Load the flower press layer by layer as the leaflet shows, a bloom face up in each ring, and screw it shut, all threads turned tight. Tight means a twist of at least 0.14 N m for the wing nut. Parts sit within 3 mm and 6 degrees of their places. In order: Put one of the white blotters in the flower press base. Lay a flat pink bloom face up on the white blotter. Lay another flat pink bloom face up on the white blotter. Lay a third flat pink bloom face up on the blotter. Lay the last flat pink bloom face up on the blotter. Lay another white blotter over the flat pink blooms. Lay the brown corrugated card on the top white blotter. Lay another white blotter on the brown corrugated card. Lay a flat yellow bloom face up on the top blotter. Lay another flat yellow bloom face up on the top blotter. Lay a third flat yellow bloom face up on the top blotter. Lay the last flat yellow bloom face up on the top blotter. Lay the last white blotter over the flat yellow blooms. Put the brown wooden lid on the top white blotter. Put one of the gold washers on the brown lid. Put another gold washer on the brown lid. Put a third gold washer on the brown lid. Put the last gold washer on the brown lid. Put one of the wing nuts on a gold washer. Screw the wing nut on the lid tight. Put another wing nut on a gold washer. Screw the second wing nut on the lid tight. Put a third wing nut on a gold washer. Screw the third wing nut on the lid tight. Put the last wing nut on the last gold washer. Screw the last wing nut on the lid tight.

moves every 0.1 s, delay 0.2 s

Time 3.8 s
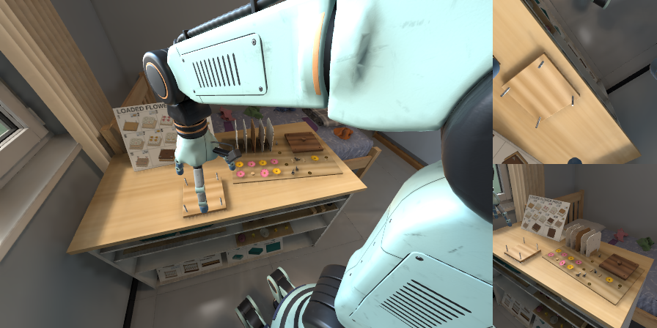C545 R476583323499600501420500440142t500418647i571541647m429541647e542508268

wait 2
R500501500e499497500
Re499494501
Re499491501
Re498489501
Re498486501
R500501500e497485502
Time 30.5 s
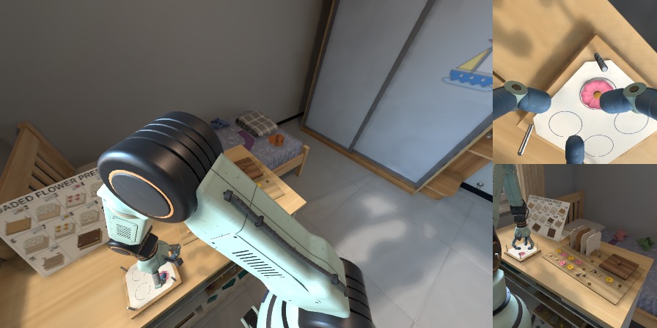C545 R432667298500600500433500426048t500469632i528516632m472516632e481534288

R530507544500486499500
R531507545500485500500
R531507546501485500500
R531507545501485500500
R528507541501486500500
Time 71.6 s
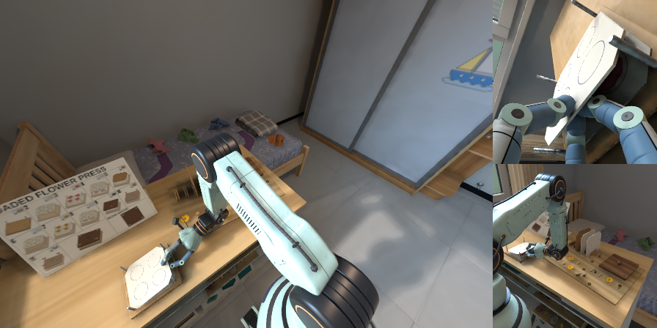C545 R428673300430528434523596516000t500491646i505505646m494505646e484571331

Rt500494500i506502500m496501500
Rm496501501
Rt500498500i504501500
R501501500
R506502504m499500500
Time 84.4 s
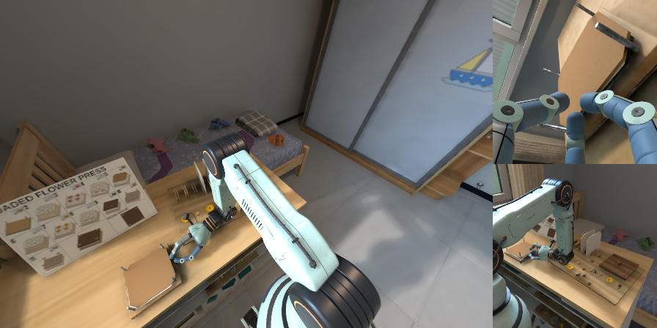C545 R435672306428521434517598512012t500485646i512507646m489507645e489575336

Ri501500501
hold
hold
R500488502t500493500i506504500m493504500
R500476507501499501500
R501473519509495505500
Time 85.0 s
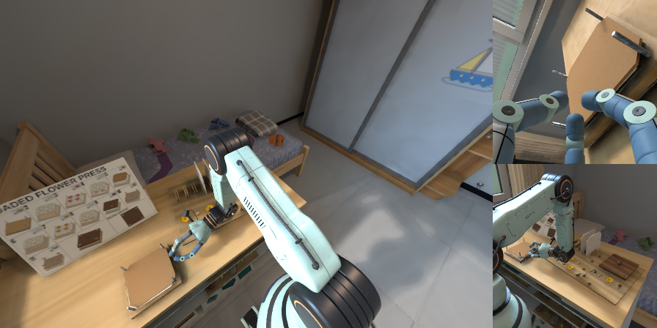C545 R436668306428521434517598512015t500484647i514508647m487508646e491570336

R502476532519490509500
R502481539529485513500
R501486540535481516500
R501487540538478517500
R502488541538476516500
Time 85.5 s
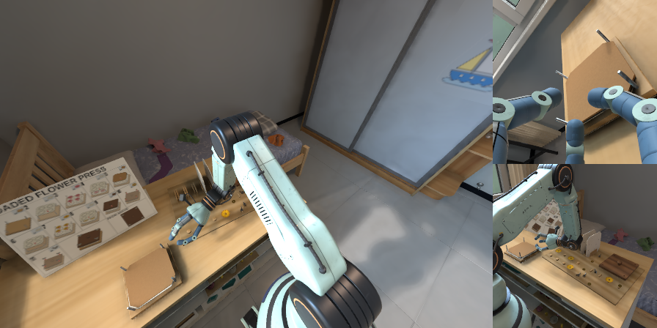C545 R437656319434530431501592539029t500478647i519511647m481512646e497557333

R502488542537475514500
R501488542537474512500
R501487542537472511500
R502487542536470510500
R502487542535469508500
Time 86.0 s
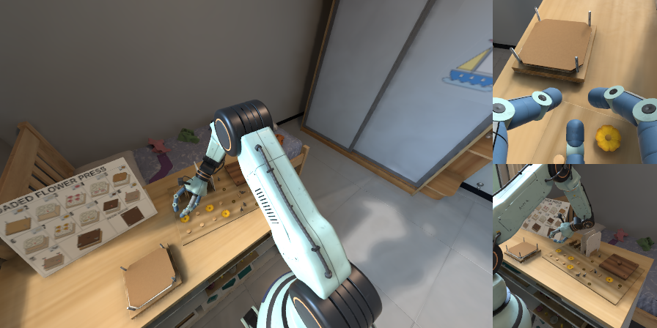C545 R439650342452562438451540577029t500478647i520512647m480512646e501549330

R501487542534468506500
R501487543533466503500
R502488544532465501500
R502488545531464499500
R502488545530463497500
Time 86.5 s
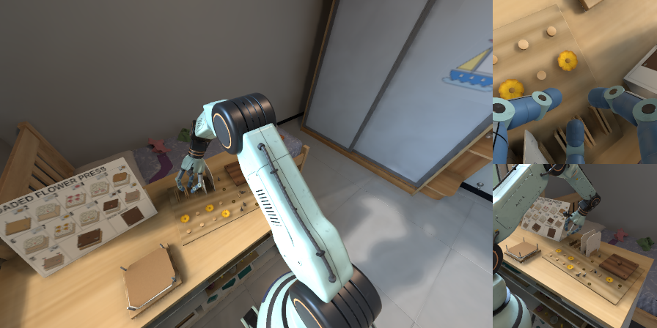C545 R440643367472590466409487540029t500478647i520512647m480512646e501544326

R502489543528465495500
R502491540524467493500
R501500528517474492500
R500510514510482493500
R499510505505490496500
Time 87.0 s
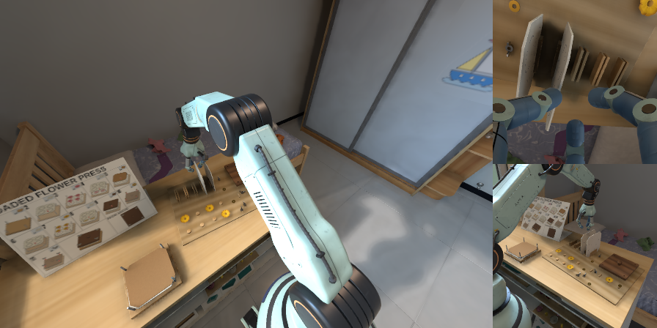C545 R442636394489599507408492462029t500478647i520512647m480512646e498545325

hold
hold
hold
hold
hold
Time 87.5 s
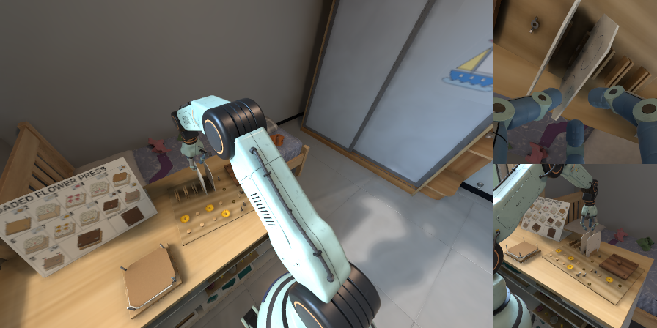C545 R442639396493599512413500450029t500478647i520512647m480512646e497547325

R498510500500501500500t500506500i495497500m504497500
R497519500
R497521500
R498518500t500503499i496498499m503498499
R500511500t500500499i499499500m502499500
Rt500499500
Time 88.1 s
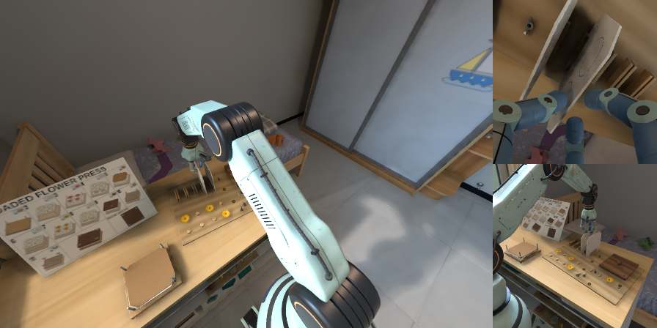C545 R441645396493599512413500451020t500483647i515509647m484509646e495550326

hold
Rt500504500i495497500m504498500
Rt500505500
Rt500505500i495497500m504498500
Rt500505500i495497499m504498500
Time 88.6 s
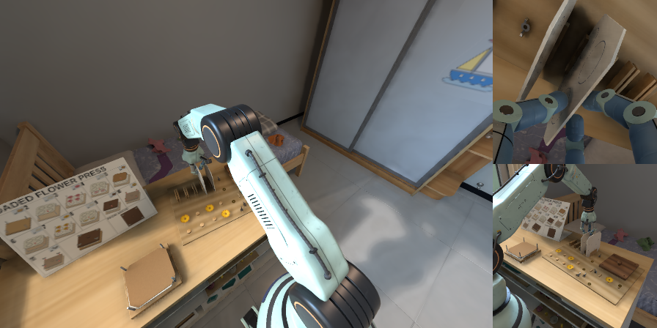C545 R441648396493599512413500451011t500486646i511506647m488507646e495551327

Rt500505500i495497500m504498500
Rt500500499i499499500m504497500
Rt500499500m505497500
Rm505497500
Rt500511495i487492492m511493492
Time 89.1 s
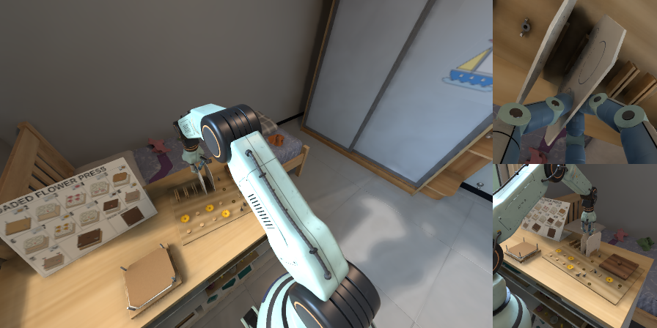C545 R441648397493599512413500451004t500488647i508505648m492505647e494551327

Rt500521489i475486482m521487482
Rt500526483i469482473m528483473
Rm527484475
hold
hold
R500487500
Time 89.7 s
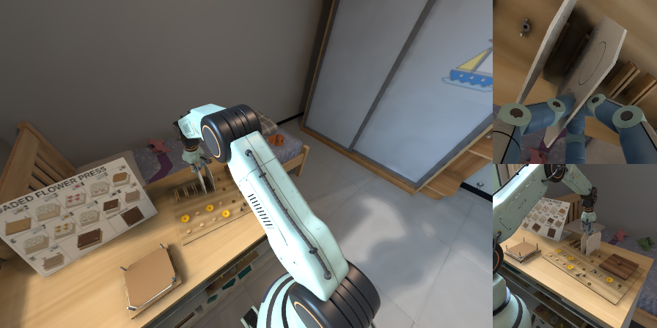C545 R441648397493599512413500451000t500491646i505504646m495504646e494551327

R499473499
R499458496
R499450489499502500500
R497453474495509504500
R494462459489517507500
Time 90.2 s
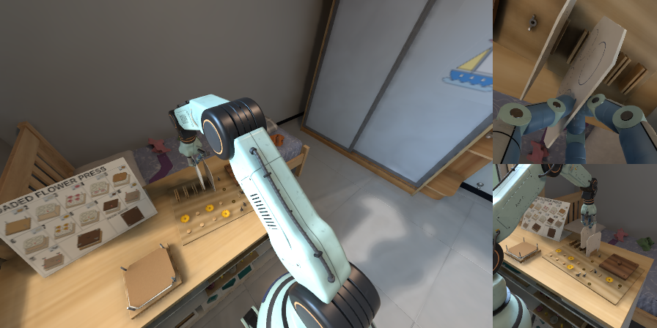C545 R441634395493599512413500452000t500491646i505504646m495504646e496546324

R493478448480526509500
R493492442473533509500
R493501442470536507500
R492505442467536504500
R493510445465534501500
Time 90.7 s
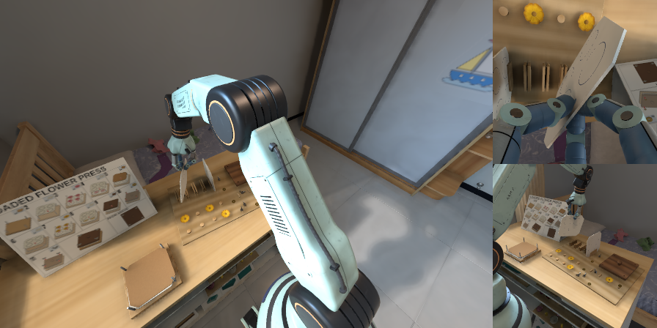C545 R437620369479597487402478498000t500491646i505504646m495504646e502533314

R493515446463533498500
R494519449463531494500
R494522452462530492500
R494525454461529489500
R495527458462527487500
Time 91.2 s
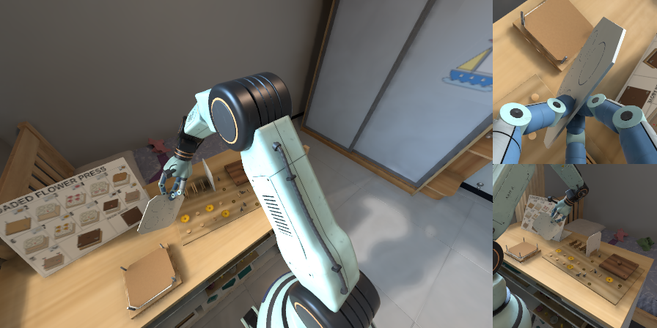C545 R433627338461576448423505564000t500491646i505504646m495504646e504532314

R495529458462525485500
R495529458461524483500
R495529458461524481500
R496530461462522480500
R498534469464521480500
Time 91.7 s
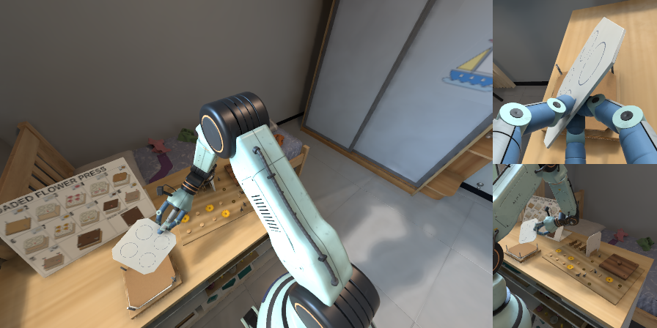C545 R430641314446543427469570564000t500491646i505504646m495504646e497542321

R499536478469519481500
R500531487476515485500
R501522494484511490500
R501512499492506494500
hold
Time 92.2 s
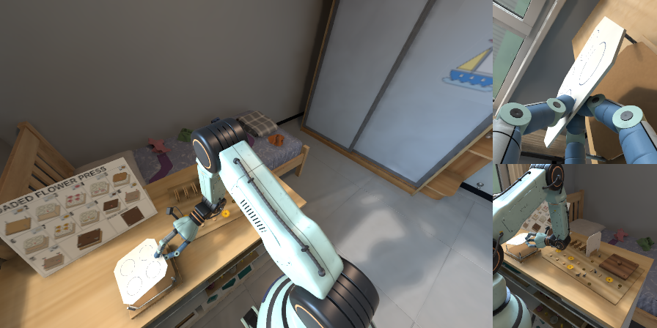C545 R428658301431521431515598515000t500491646i505504646m495504646e487561328

hold
hold
R500504498500503500500
R500510497500505500500
R500515498
R500518499
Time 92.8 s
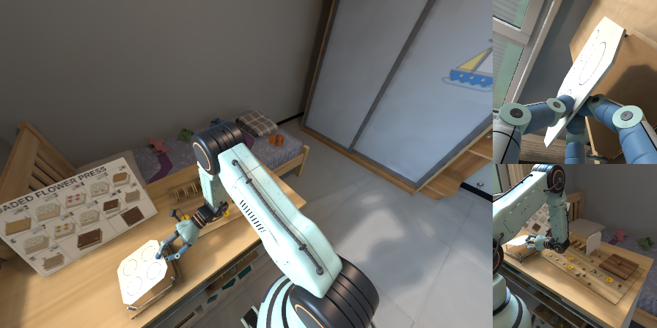C545 R428660301428521434517598512000t500491646i505504646m495504646e486563329

R500518500
R500515500
R500512500
R500509500
R500506500
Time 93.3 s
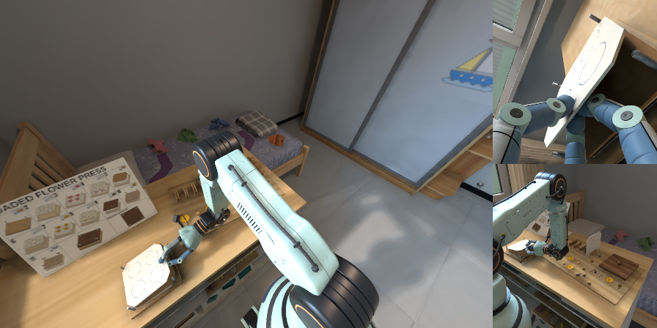C545 R428668300427521435518598512000t500491646i505504646m495504646e485570331

hold
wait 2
Rt500513493i484490489m515491489
Rt500499500i499500500m501500500
Rt500498500i502501500m498501500
Rt500496500i503502500m497502500
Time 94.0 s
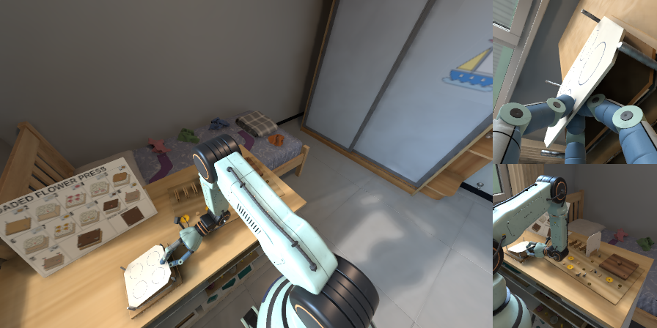C545 R428671300427521435518598512000t500491646i506504646m495504646e484572332

Rt500495499i506503499m494503499
Rt500495500i505502500m495502500
Rt500498500m495502500
Rm497501501
R503501502i501501500
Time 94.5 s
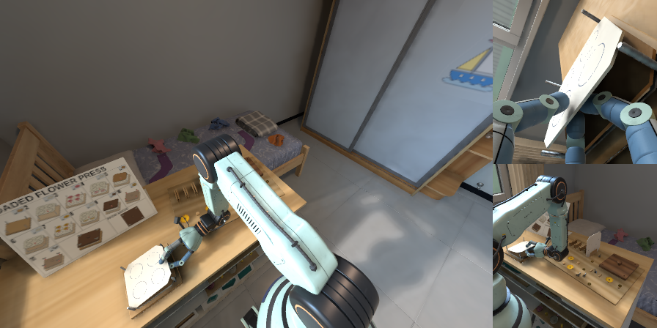C545 R428671300427521435518598512011t500484646i511507646m490507646e484572332

R507504505
R509506506i501500500
R508505505
R506504504
R505503503
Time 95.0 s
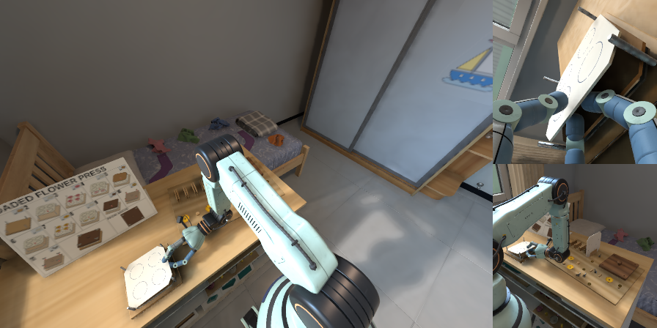C545 R430672302427521435518598512015t500484646i513508646m487508647e485574333

R505503503
R506503504
R506496504
R504484503
R501478504
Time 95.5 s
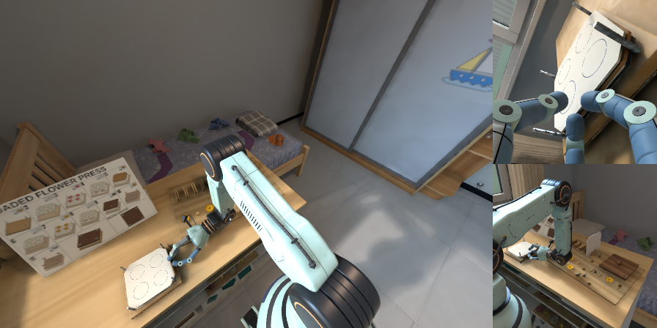C545 R434674304427521435518598512015t500484646i513507646m487508647e488576336

R500480507
R499486507
hold
hold
hold
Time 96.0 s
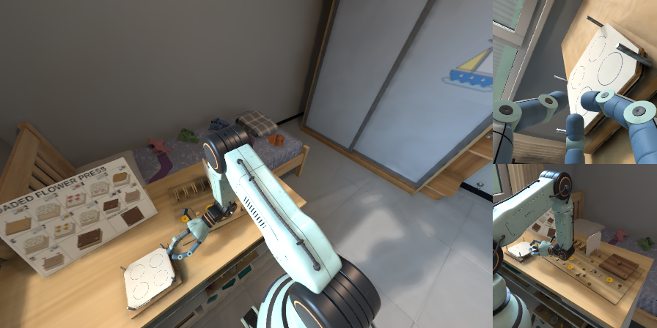C545 R434665307427521435518598512015t500484646i513507646m487508647e491567335

Rt500497501i503502501m497501501
Rt500481506i517510505m483509505
Rt500462507i537522506m463521506
Rt500450501i547527500m452528500
Rt500454495i541524495m459524495
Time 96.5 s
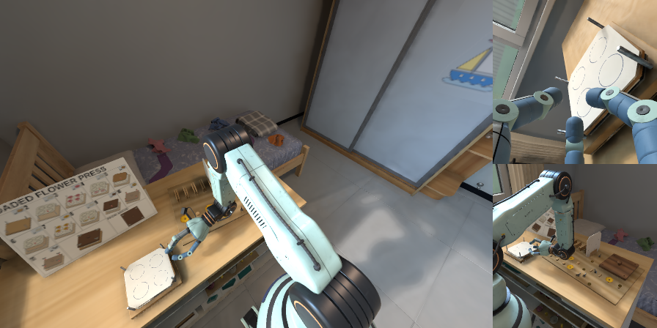C545 R434665307427521435518598512038t500472651i523513650m477513650e491567335

hold
Rt500486496
Rm496502498
hold
R500494501t500513499i491494499m510495499
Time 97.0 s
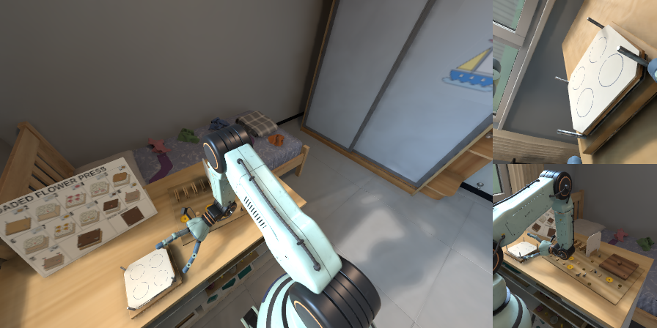C545 R434665307427521435518598512142t500418647i570541647m430540647e491567335

R500485504t500513500i490494500
R499485510505495500500t500511499i491495499m509495499
R497495516513487501500t500507499i491495499m509494499
R496503520520480502500t500506500i490495500m510494500
R496506522523477501500t500505500i490494500m511494500
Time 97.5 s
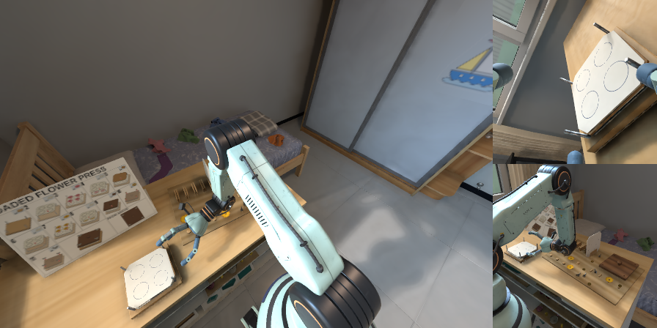C545 R434660310431525432517597518121t500431647i559534647m441535647e492563333

R495507523525476501500t500506500i489494500m511494500
R495507522525476501500t500507500i490494500m511494500
R496506521524477501500t500508500i490494500m511494499
R496506521525476502500t500509500i490494495m510494495
R496507520525476501500t500509500i490494492m510494491
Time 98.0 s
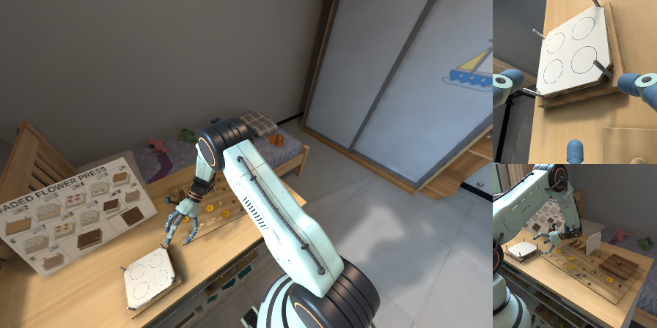C545 R433665322462556426496579562090t500442647i544525647m457525646e490560330

R495507520525476501500t500509500i489493487m510494488
R495507520525476501500t500511495i496498494m504498494
R496507520525476501500t500512491i496498494m503498495
R497507519525477502500t500512489
R497508518525477502500t500510493i497498498m503498498
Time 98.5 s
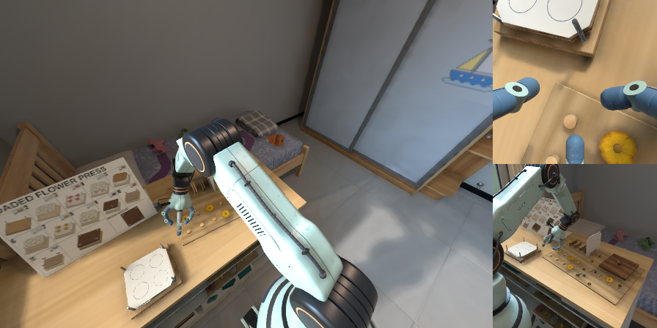C545 R431669334490586449459543581057t500458644i529517635m471517635e485557324

R498507517524477501500t500509499i491495495m510494495
R498507516522479500500t500499501i501500500m500500499
R498507513519483501500t500499497i501501500m499501500
R499505509514487501500t500498496i504503502m495503502
R500503505509492500500i502501501
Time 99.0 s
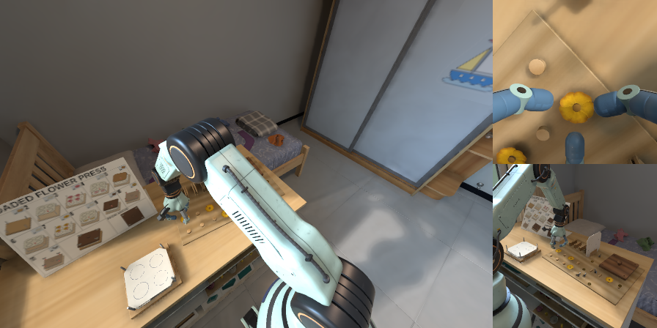C545 R430673346500599489426507567042t500469636i524514631m476514631e481553316

hold
hold
R501500500500500500500
hold
hold
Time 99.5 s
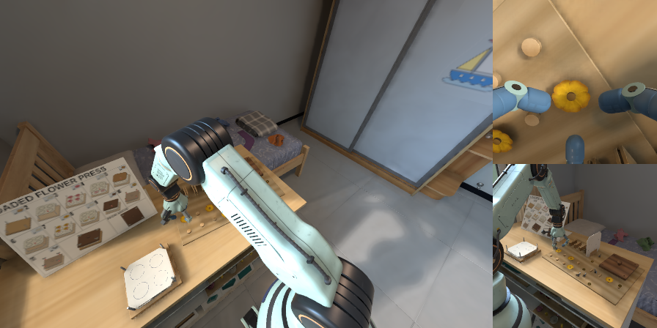C545 R430674348500600500420500560047t500468633i527516633m473516632e480551313

hold
hold
R501501500
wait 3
R502509500
R503518500
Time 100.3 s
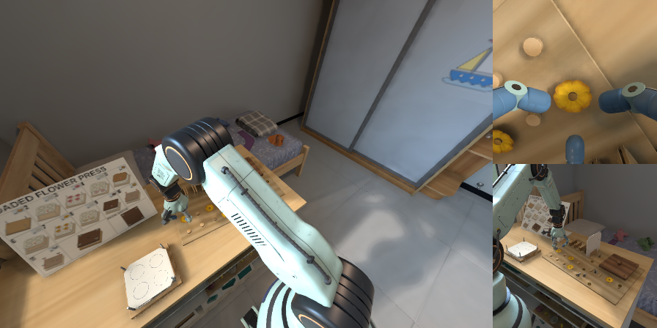C545 R430675348500600500420500560047t500468633i527516633m473516632e480551313

R503519500
R501514500
R500509500
hold
hold
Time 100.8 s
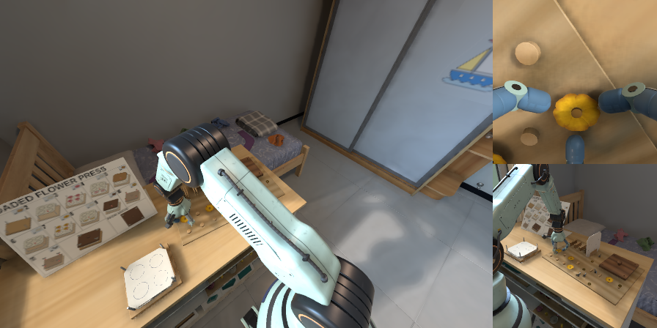C545 R431682348500600500420500560047t500468633i527515633m473516632e479555315

Rt500504500i496498500m504498500
hold
Ri496498500m504498500
Rt500506500i496498500m504497500
Ri496497500m504497500
Rt500500499i499500500m500499500
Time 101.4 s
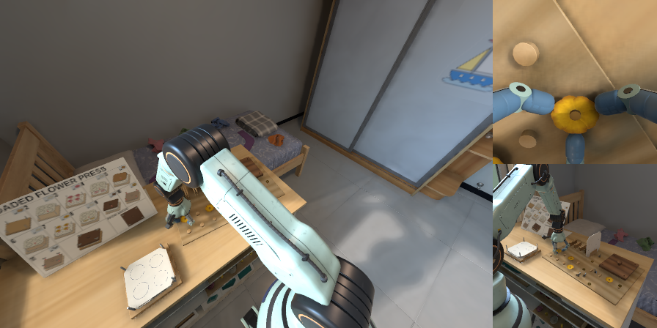C545 R431683348500600500420500560039t500472633i524514633m476514632e478556315

Rt500501498i497498498m503498498
Rt500503498i495497497m505497497
Ri496497497
Ri496497498
hold
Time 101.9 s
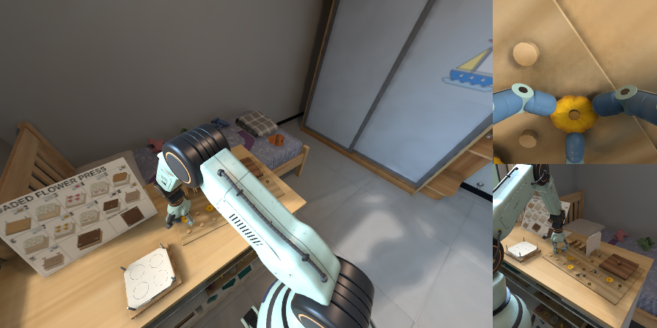C545 R431683348500600500420500560036t500474632i522513632m478513632e478556315

hold
R500490500i497498499
R500479497t500502499i497499499m503498499
R496471486
R493470472i498499499
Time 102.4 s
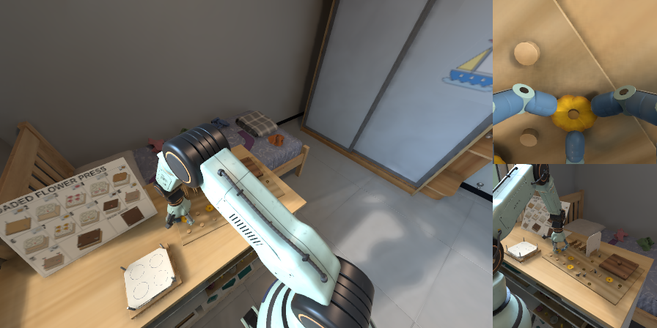C545 R431679348500600500420500560033t500475632i521512632m479512632e480552314

R490475460t500502499
R487482451
R485487448i497498499m503498499
R485489447
R486493447t500503499i497498498m504498498
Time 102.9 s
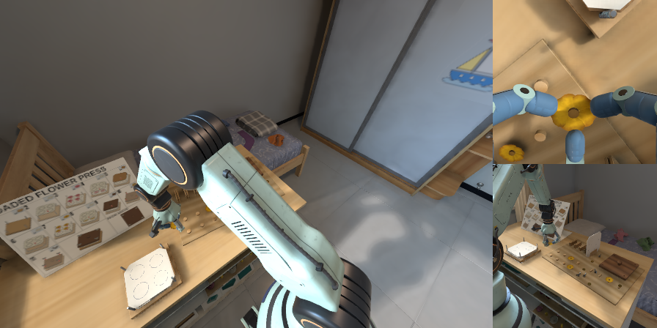C545 R427667331500600500420499560033t500475632i520512632m479512632e481543304

R486497446
R486501445
R486504446
R487506451
R488506458
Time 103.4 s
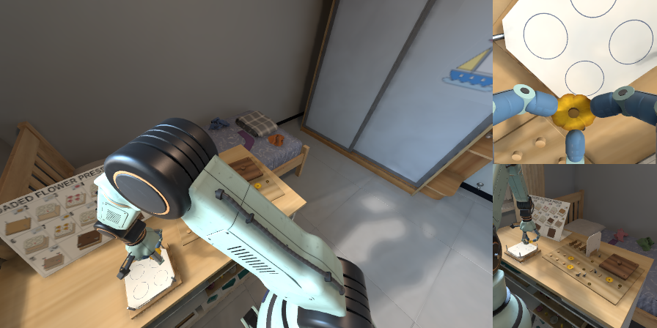C545 R419664301500600500420500560033t500475632i520512632m479512632e477539289

R491504468
R494503477
R497502489
R499501497500500500500
R500500500
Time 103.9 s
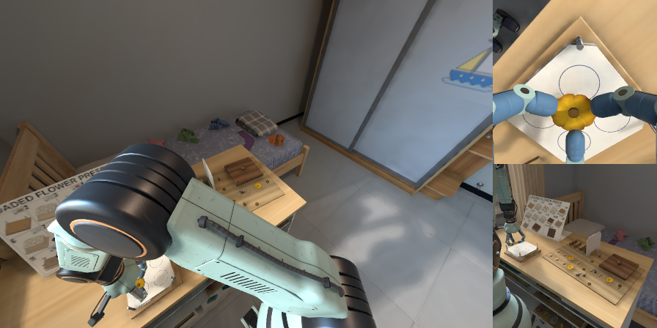C545 R413667280500600500420500560033t500475632i520512632m479513632e472541278

hold
R500502500
R499511501
R498521501
R499524500i496497497
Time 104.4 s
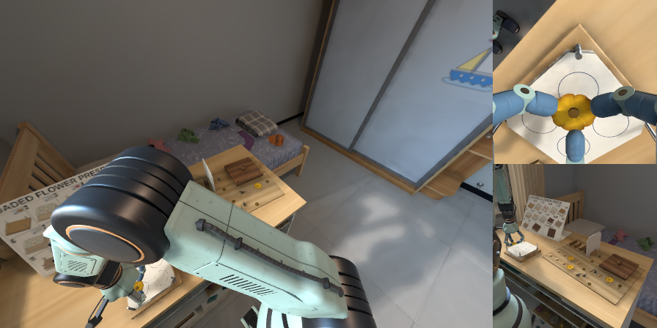C545 R413668279500600500420500560033t500475632i520512632m479513632e471542278

R500520500t500502499i497498498m503498498
R500511500t500501500i499499500m501499500
Rt500499500i501501500m499501500
Rt500497500i503502500m497502500
Rt500494500i505503500m495503500
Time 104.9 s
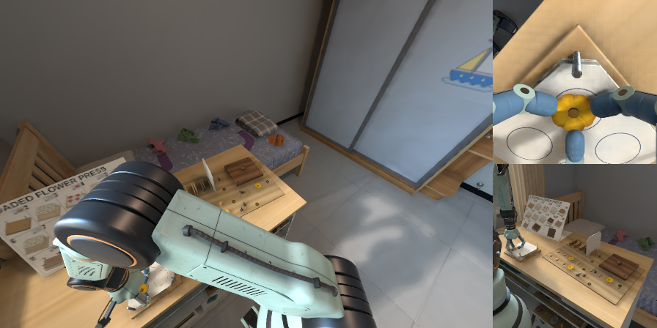C545 R412677280500600500420500560033t500475632i520511632m479512632e467548279

Rt500494500i506503500m494503500
Rt500497500i504503501
hold
hold
Ri501500500
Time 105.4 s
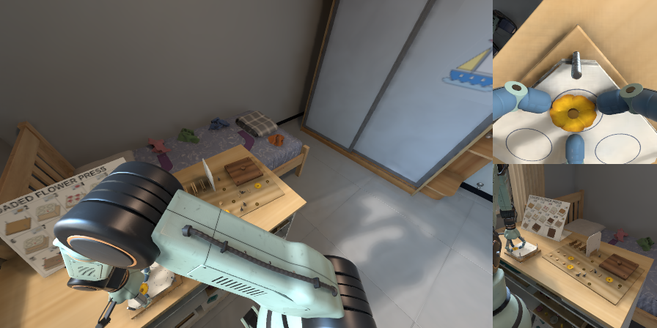C545 R412677280500600500420500560047t500468632i527516633m472516632e467548279

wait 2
R502489502
R505478507
R518478521
R531485535
R538488543
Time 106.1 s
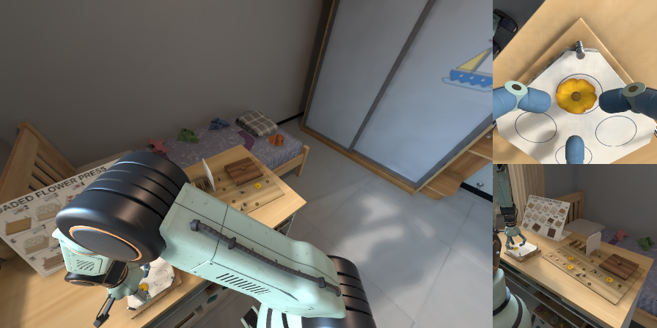C545 R414671282500600500420500560047t500469632i527516633m472516632e470544279

R540490546
R541495546
R541500547
R541504547
R541507547
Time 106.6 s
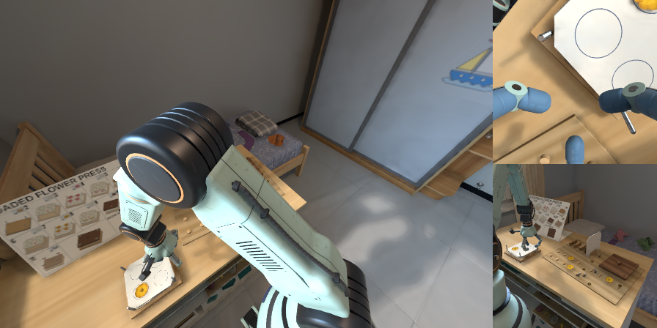C545 R436666307499600500420500560047t500468632i527516633m472516632e483534291

R541509547
R540509546
R540509546
R540508546
R538508544
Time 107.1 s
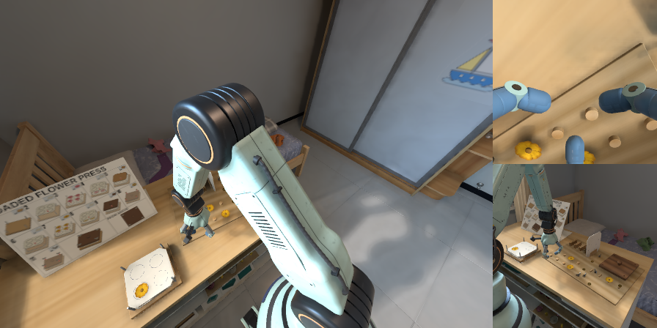C545 R458670333500600500420500560048t500469632i527516633m472516632e493533305

R535508541500500500500
R526506531
R518504521
R509502511
hold
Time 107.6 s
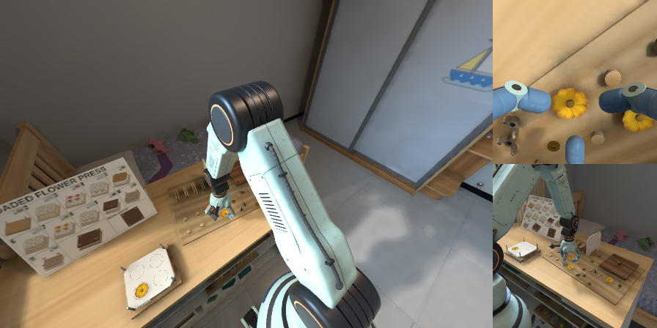C545 R477674354499600499420500560048t500469632i527516633m472516632e503537320

hold
hold
hold
hold
R499509499
R498518499
